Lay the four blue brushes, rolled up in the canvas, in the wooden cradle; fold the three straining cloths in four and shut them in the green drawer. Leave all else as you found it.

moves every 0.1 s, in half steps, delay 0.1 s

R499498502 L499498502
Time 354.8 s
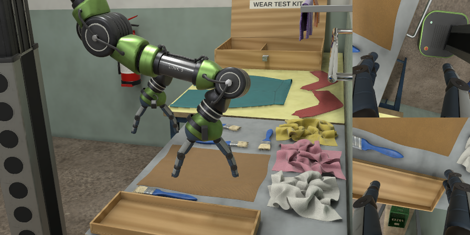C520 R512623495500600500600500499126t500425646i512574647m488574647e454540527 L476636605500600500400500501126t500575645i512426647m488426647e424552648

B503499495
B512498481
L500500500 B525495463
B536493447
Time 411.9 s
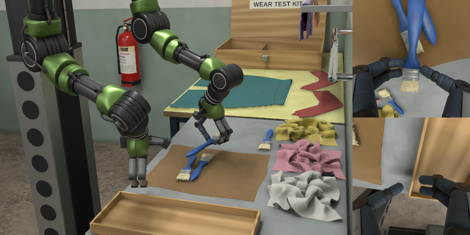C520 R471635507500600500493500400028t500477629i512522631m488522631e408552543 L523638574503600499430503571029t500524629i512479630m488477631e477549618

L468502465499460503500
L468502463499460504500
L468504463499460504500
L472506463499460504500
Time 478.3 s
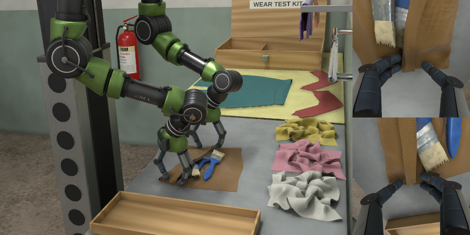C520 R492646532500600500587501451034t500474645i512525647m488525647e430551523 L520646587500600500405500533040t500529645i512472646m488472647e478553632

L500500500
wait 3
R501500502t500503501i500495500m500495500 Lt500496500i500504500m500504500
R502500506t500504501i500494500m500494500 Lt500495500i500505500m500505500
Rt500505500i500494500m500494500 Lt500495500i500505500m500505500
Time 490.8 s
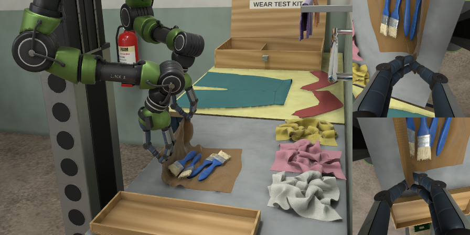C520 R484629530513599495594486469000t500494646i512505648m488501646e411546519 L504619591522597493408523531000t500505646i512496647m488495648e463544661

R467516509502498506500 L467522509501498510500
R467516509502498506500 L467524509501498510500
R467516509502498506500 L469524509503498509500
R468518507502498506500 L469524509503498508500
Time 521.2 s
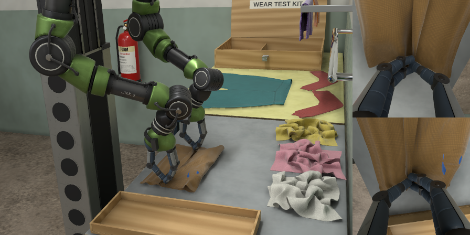C520 R486645531508600498594491467000t500493645i512503647m488504646e421549521 L510645587508600497406508533000t500505643i512498646m488501645e471551642

Rt500492500i500511500m500510500 Lt500510501i500488500m500489500
Rt500487501i500511499m500514500 Lt500516502i500483501m500483501
Rt500485502i500516501m500515501 Lt500514503m500483502
R498500501t500492501i500510501m500508501
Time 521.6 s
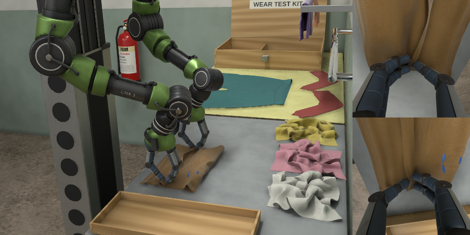C520 R486645531508600498594491467011t500484645i512512646m488514646e421549521 L510645587508600497406508533010t500516644i512487646m488489646e471551642

Rt500498500
Ri500501500
L498500501
R498500501
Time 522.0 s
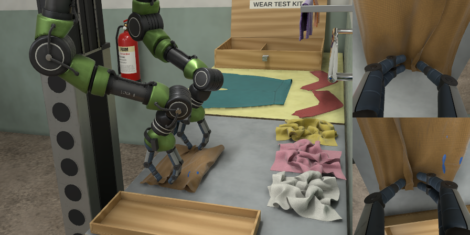C520 R486645531508600498594491468022t500480645i512519647m488519647e421549521 L510645587508600497406508533022t500520646i512481646m488481647e471551642

L496500501
R496500501
L496498501
R496498501 L496498501
R496496501 L496496501
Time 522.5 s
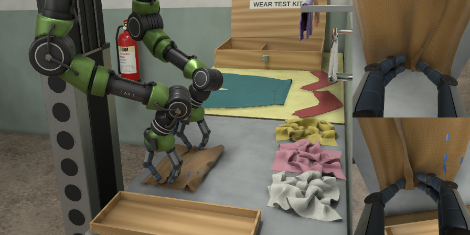C520 R485645531508600498594491468022t500480645i512519647m488519647e420549520 L509645587508600497406509533022t500520646i512481646m488481647e471551642

R496492501 L496492501
R494486502 L494486502
R494480502 L494480502
R492474503 L492476503
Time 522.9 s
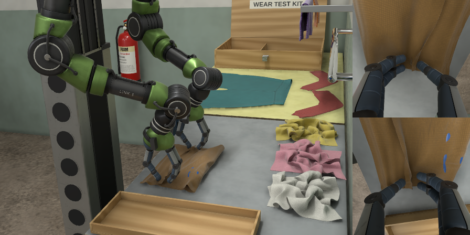C520 R485644532509600498594491468022t500480645i512519647m488519647e420549520 L509644588508600497406508533022t500520646i512481646m488481647e470551643

R491470503 L492472503
R489472504 L489472504
R489474504 L487474505
R489482506 L489480504
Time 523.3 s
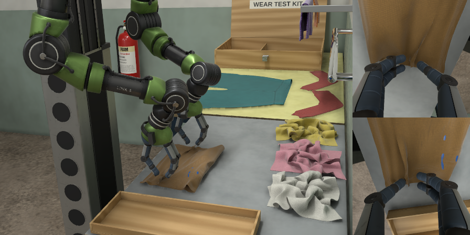C520 R484640532509600498594491467022t500480645i512519647m488519647e417548520 L508640588508600497406509533022t500520646i512481646m488481647e469550645

hold
hold
R500498500
hold
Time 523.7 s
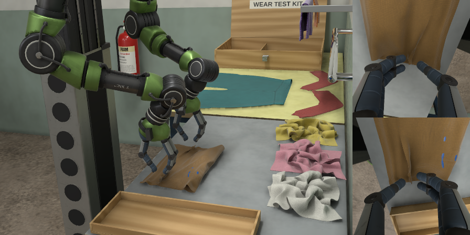C520 R482637533508600498594491467022t500480645i512519647m488519647e415547519 L506637588508600497406509533022t500520646i512481646m488481647e468550647

hold
R494500502501500502500t500498500i500502500m500502500 L491500503501500502500t500502500i500498500m500498500
R489500504499500504500 L484502508
R480502509501500508500 L470502512502500506500
R474504511501502508500 L463504515503500508500
R472508512503502509500 L457508517503500508500
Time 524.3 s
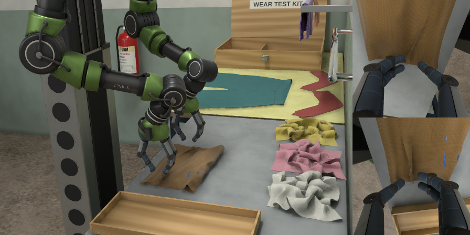C520 R481638533507600498594493468026t500478645i512521647m488521647e415547519 L504638589507600498406507533025t500522646i512479646m488479647e467549648

R472512512503502508500 L455512518503500508500
R474514511503500508500 L459514516503500508500
R477516508 L465516514503500508500
R481514507501500504500 L472514510
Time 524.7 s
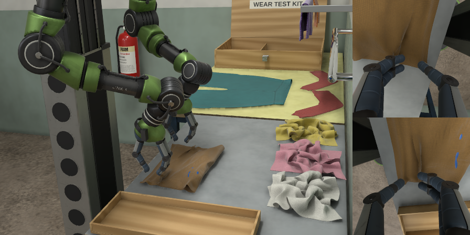C520 R477639535502600499594498467026t500478645i512521647m488521647e415547518 L498639592503600499406503533026t500522646i512479646m488479647e467549651

R487510505 L479512507501500504500
R492506503501500502500 L487506505
hold
hold
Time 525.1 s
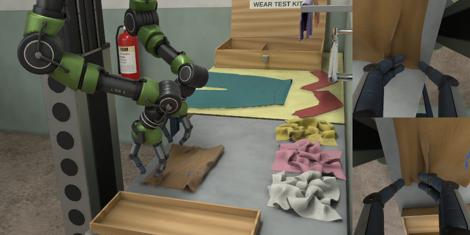C520 R474641536500600499594499467026t500478645i512521647m488521647e415547517 L494641593500600500406500533026t500522646i512479646m488479647e467548652

hold
hold
R500508500 L503508497
R501518502 L505518496
R501526502 L507526495
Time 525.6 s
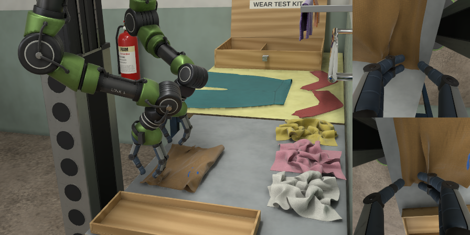C520 R474642536500600500594500467026t500478645i512521647m488521647e415547517 L493642593500600500406500533026t500522646i512479646m488479647e467548652

R501526502502500499500 L506526498
R500520500 L502520499
hold
L500504500
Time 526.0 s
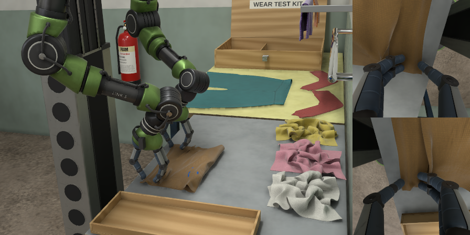C520 R474646536500600500594500467026t500478645i512521647m488521647e417548518 L494646593500600500406500533026t500522646i512479646m488479647e468549650

R498500501
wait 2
R500500500 L500502500
R500504500 L500504500
R500506500 L500506500
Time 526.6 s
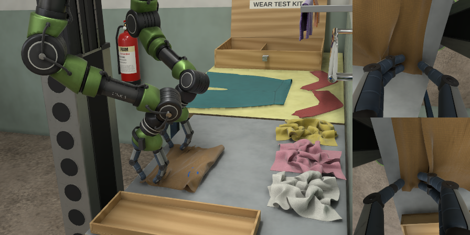C520 R474646536500600500594500467026t500478645i512521647m488521647e417548518 L494646593500600500406500533026t500522646i512479646m488479647e468549649

R500508500 L500508500
R498508501
R498506501 L500506500
hold
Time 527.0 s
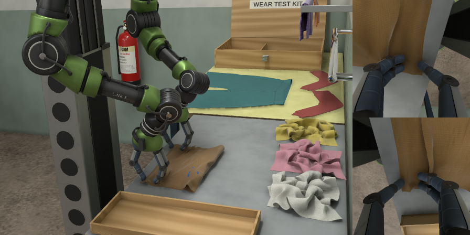C520 R474646536500600500594500467026t500478645i512521646m488521646e417548518 L494646593500600500406500533025t500522645i512479646m488479646e469549649

hold
R500504500t500504500i500496500m500495500 L500504500t500495500i500504500m500505500
hold
R502504499t500504500i500496500 L503504501i500504500
Rt500504500i500496500m500496500 L504504501t500496500i500504500m500504500
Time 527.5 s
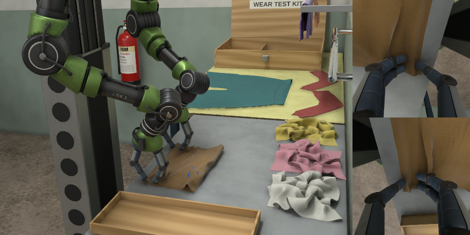C520 R474646536500600500594500467019t500481645i512518646m488517646e417548518 L494646593500600500406500533018t500518645i512482646m488483646e469549649

R503502497t500504501i500496501m500496501 Lt500496500i500504500m500504500
R503504497i500496501 L504504501i500504500m500504500
R503504497t500504500i500496500m500496500 Lt500496500i500504500m500504500
R504504499t500505500i500495500m500495500 L504504501t500497501i500504501m500504501
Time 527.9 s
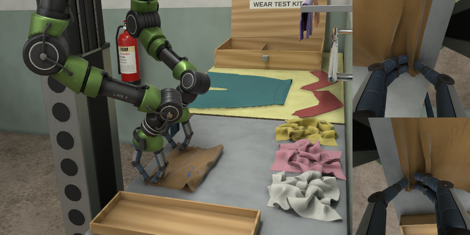C520 R475646536500600500594500467010t500485646i512513647m488512647e417548518 L495646592500600500406500533009t500513645i512487646m488487646e469549649

R504504499t500505500i500495500m500495500 L502504499500500500500t500497501i500504501m500504501
R504504499t500504500i500495500m500496500 L502504499t500496500i500504500m500504500
R504504499t500505500i500495500m500495500 L502506499t500495500i500506500m500506500
R504504499t500504500i500495500m500496500 L503504501t500495500i500505500
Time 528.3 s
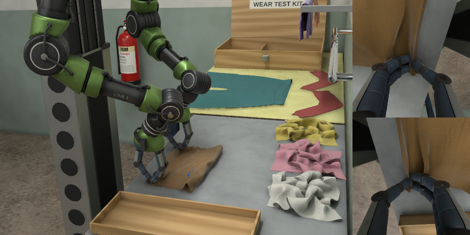C520 R475646535500600500594500467000t500491645i512507646m488507646e418548518 L496646592500600500406500533000t500509645i512491647m488492647e469550648

Rt500504500i500495500m500496500 L503504501t500496500i500505500m500505500
Rt500505500i500495500m500495500 Lt500501500i500506500m500506500
Rt500502499i500498499m500499499 Li500507499
Rt500511495i500491496m500492496 Lt500493497i500505497m500505497
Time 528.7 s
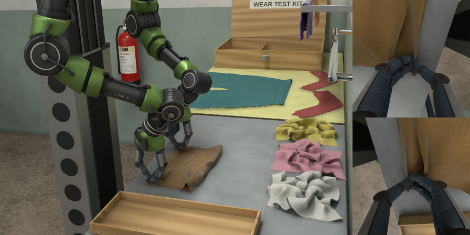C520 R476646535500600500594500467000t500492647i512505648m488505648e418548519 L496646592500600500406500533000t500509646i512495648m488496648e469550648

Rt500519490i500485493m500485493 Lt500484493i500510494m500510494
R500504500t500524486i500481490m500481490 Lt500477488i500516491m500516491
Lt500477487i500518490m500518490
Rt500523487m500482491 Li500518491
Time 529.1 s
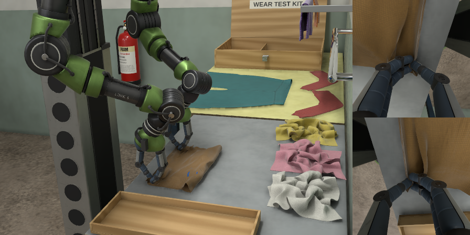C520 R476646535500600500594500467000t500493645i512504647m488504646e418548519 L496646592500600500406500533000t500507645i512495647m488496647e469550648

hold
Lm500517491
R500502500
R501498497 L501498502500500500500
R503492497 L503492501499500498500
R507484495499498498500 L507484502
R509476497497498497500 L509478501499500496500
R513472495 L512472498499500496500
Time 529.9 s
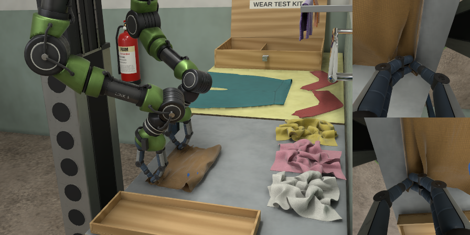C520 R477645535500600500594500467000t500494645i512504647m488504646e418548519 L497645592501600499406501533000t500507645i512495647m488496647e468550648

R514472493497500497500 L514472497499500496500
R516474492499500496500 L518472496499500496500
R518476492498500494500 L520476495499500496500
R521476493498500494500 L521478495
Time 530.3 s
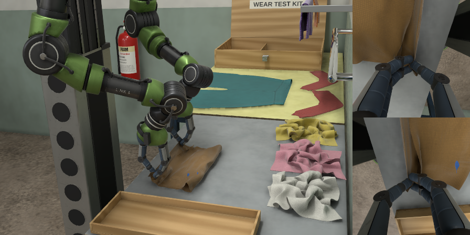C520 R479641534502600499595498467000t500494645i512504647m488504646e417548519 L499641591503600499406503533000t500507645i512495647m488496647e467549649

R521478493498500494500 L523478492501500496500
R522480490498500494500 L525478491501500496500
R522480490498500494500 L525480491499500496500
R524480490498500494500 L525480491499500496500
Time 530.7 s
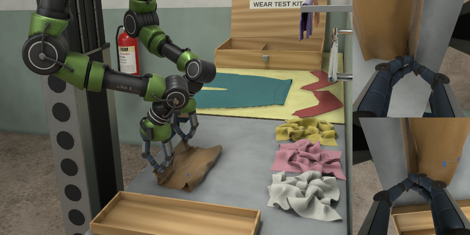C520 R482637533505600498594494468000t500494645i512504647m488504646e417548519 L502637590505600498406505533000t500507645i512495647m488496647e467549648

R525480491 L525480493499500496500
R525480491498500494500 L525480493
R525480491 L525480493499500496500
R525480491498500494500 L525480493499500496500
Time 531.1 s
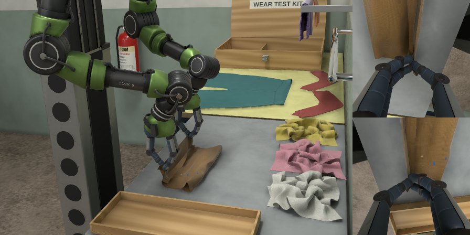C520 R486634532508600497594492468000t500494645i512504647m488504646e418548520 L506634589506600497406507533000t500507645i512495647m488496647e467550647

R525480491496500495500 L525480491499500496500
R520482491496500495500 L523482492499500496500
R518484492 L521484493
R514486493499500496500 L517486494
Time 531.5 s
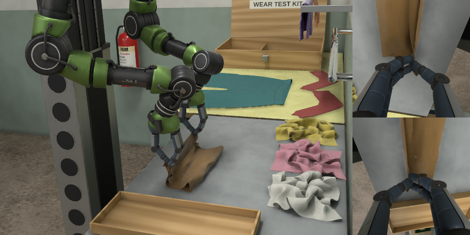C520 R490631530511599496594489468000t500494645i512504646m488504646e419548521 L510631587508600497406509533000t500507645i512495647m488496647e468550645

R511490496 L514490497501500497500
R508494497 L508494499
hold
hold
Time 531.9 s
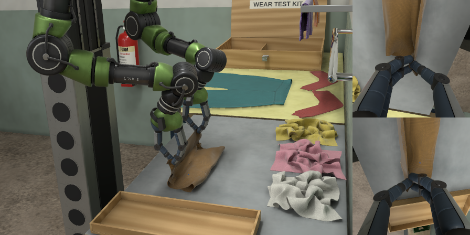C520 R492629530512599496594487468000t500494645i512504646m488504646e419549521 L513629586509600497406510533000t500507645i512495647m488496647e468550644

hold
hold
R500498500499500498500 L502496499499500498500
R504494499 L504494499
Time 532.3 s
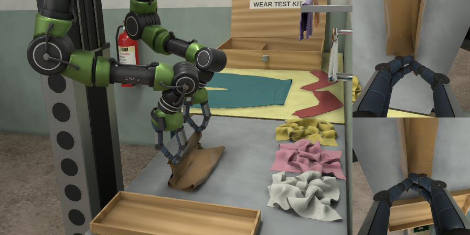C520 R493629529512599496594487468000t500494645i512504646m488504646e420549521 L513629586509600497406510533000t500507645i512495647m488496647e468550644

R507490495499500496500 L508490497499500496500
R509488495499500496500 L509488497498500494500
R511486494498500494500 L511486496
R513486495 L513486495498502494500
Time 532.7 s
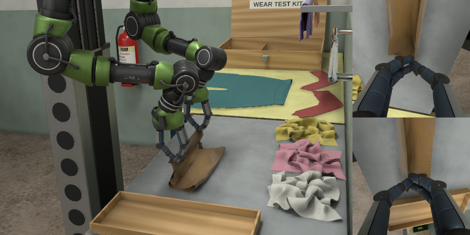C520 R494628529514599495594485468000t500494645i512504646m488504646e419549521 L514628586511599496406512532000t500507645i512495647m488496647e468550644

R513484495498500494500 L513486495498502494500
R513484495498500494500 L513484495497500492500
R513484495498500494500 L513484495
R513486494498500494500 L513484495498500494500
